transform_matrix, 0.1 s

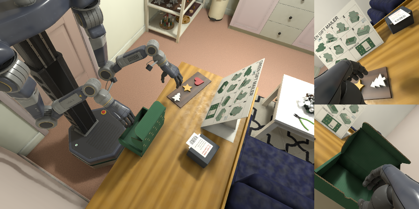R 412 -28 128, 19 0 -98, 98 0 19, 29, tips 15 25 124, 21 69 125, 4 69 125, -13 69 122, -28 72 109. L 493 295 122, 7 0 -100, -100 -7 -7, 76, tips 15 -1 124, 21 -92 125, 4 -92 125, -13 -93 121, -27 -93 108. Base. Camera 721 -342 933, -23 49 -84, 88 48 3
right matrix: -0.001 0.982 0.187 0.412 1.000 0.001 0.001 -0.028 0.001 0.187 -0.982 0.128; gripper: 0.029; thumb: 0.015 0.025 0.124; index: 0.021 0.069 0.125; middle: 0.004 0.069 0.125; ring: -0.013 0.069 0.122; little: -0.028 0.072 0.109
left matrix: 0.073 -0.995 0.066 0.493 -0.997 -0.073 -0.003 0.295 0.008 -0.065 -0.998 0.122; gripper: 0.076; thumb: 0.015 -0.001 0.124; index: 0.021 -0.092 0.125; middle: 0.004 -0.092 0.125; ring: -0.013 -0.093 0.121; little: -0.027 -0.093 0.108
base: 0.000 0.000 0.000

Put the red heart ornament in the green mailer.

right matrix: -0.001 0.994 0.113 0.412 1.000 0.001 0.000 -0.023 0.000 0.113 -0.994 0.093; index: 0.021 0.068 0.126; little: -0.027 0.072 0.110
left matrix: 0.133 -0.990 0.055 0.519 -0.991 -0.133 0.005 0.339 0.002 -0.056 -0.998 0.123; gripper: 0.075; index: 0.021 -0.091 0.125; ring: -0.013 -0.092 0.122; little: -0.027 -0.094 0.108
